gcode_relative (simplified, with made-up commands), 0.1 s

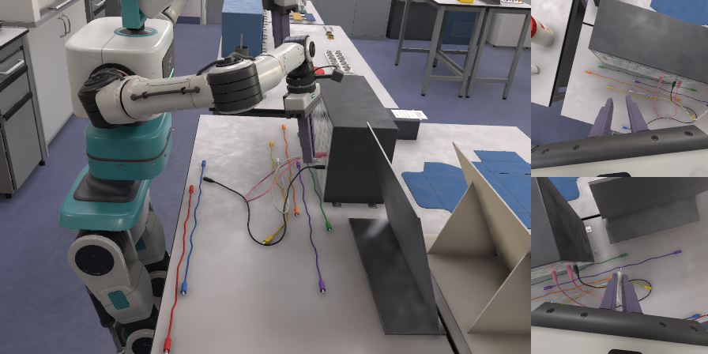R 497 -133 1043, 18 -9 -98, -40 -92 1, 11. L 442 239 1203, 13 6 -99, 42 -91 0, 30. Base. Camera 323 -1235 1593, 6 87 -48, 100 -3 5

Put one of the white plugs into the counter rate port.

T1 G91 G1 X4.7 Y27.1 Z2.0 A0.0 B0.1 C5.1 S0.0
